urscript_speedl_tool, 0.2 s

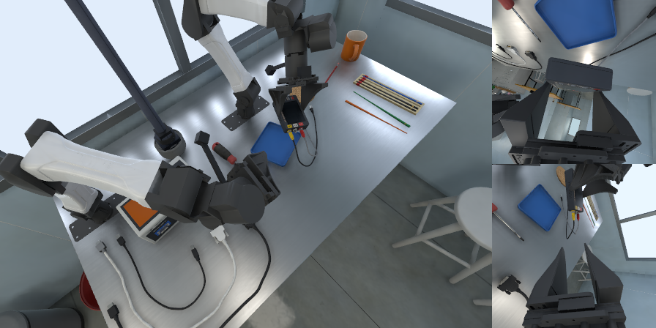R -4 457 273, 60 49 63, 55 -83 13, 36. L 96 517 475, 7 78 -62, 94 16 31, 75. Camera 676, -6 87 50, 100 7 0

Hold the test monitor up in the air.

speedl(in_tool([0.077, 0.005, 0.180, 0.11, 0.32, -0.32]), a=5) # right
rq_move(138) # right
speedl(in_tool([0.009, -0.031, -0.026, 0.13, -0.39, 0.59]), a=5) # left
rq_move(19) # left
